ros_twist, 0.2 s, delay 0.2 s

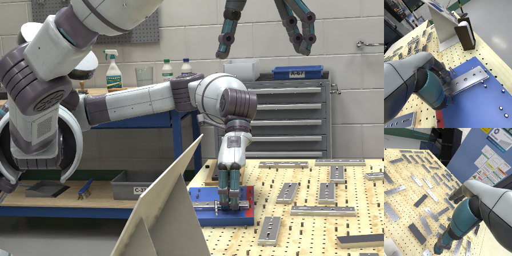R 560 -810 444, 0 0 -100, 100 0 0, 119, tips 21 -14 152, 30 130 154, 6 130 155. L 569 -425 44, -4 -1 -100, 24 97 -1, 32, tips 22 -33 152, 33 -86 154, 9 -87 154. Camera 264 -1883 521, 15 97 -19, 99 -16 -6

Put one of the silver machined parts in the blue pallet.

right_twist: {linear: {x: 0.000, y: -0.001, z: 0.000}, angular: {x: 0.00, y: 0.00, z: 0.00}}
right_gripper: {position: 0.119}
right_thumb: {thumb_x: 0.000, thumb_y: 0.000, thumb_z: 0.000}
right_index: {index_x: 0.000, index_y: 0.000, index_z: 0.000}
right_middle: {middle_x: 0.000, middle_y: 0.000, middle_z: 0.000}
left_twist: {linear: {x: 0.000, y: -0.001, z: 0.000}, angular: {x: 0.00, y: 0.00, z: 0.00}}
left_gripper: {position: 0.033}
left_thumb: {thumb_x: -0.013, thumb_y: 0.158, thumb_z: 0.054}
left_index: {index_x: 0.008, index_y: -0.085, index_z: 0.022}
left_middle: {middle_x: 0.004, middle_y: -0.086, middle_z: 0.028}
